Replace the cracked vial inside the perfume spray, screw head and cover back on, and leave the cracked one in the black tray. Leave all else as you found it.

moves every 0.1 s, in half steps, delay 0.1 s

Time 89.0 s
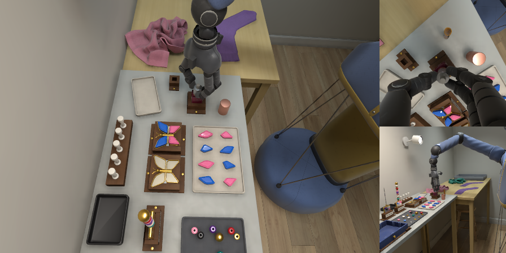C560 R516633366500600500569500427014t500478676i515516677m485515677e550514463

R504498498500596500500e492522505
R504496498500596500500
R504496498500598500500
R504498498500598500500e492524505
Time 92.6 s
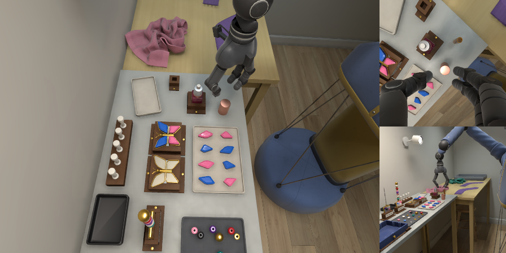C560 R536622359501600501578499563044t500466677i515532678m485532678e567483450

R514540495500454500500e468540501
R506546498500478500500
R504534496
hold
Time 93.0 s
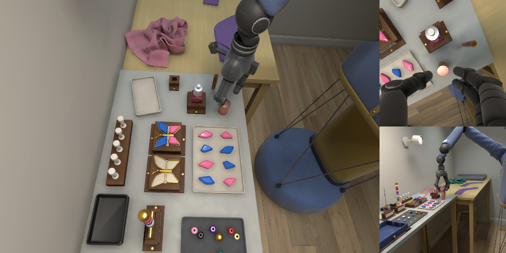C560 R538631359501600501556499583044t500466677i515532678m485532678e563488449

hold
hold
R502498500
R502508498
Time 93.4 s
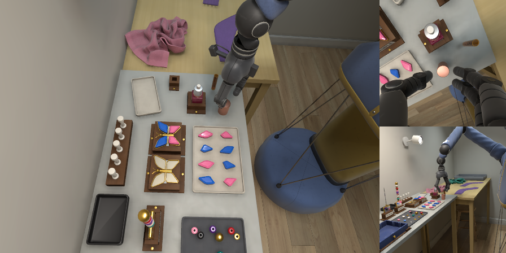C560 R539632358501600501557499582044t500466677i515532678m485532678e562489449

R502522496
R502532496t500503500i500499500m500498500e478532496
R502536496t500507498i500495499m500495499e467550507
R502532498t500505500i500495500m500495500e467554511
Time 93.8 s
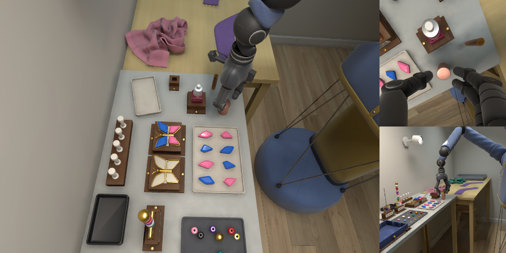C560 R538638358501600501557499582039t500469676i515531678m485531678e558495449

R502530498t500505500m500495500
R504520498t500503501i500496501m500496501
R504506498t500504500i500496500m500495500
Rt500505500i500495500m500495500
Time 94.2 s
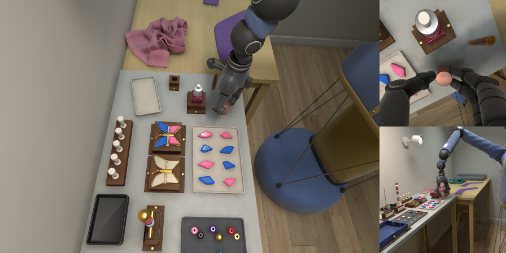C560 R539643358501600501557499582030t500474677i515526678m485526678e554500449

Rt500502500i500495500m500494500
Rt500503499i500498499m500497499
Rt500510496i500493497m500492497
Rt500518493i500488495m500488495
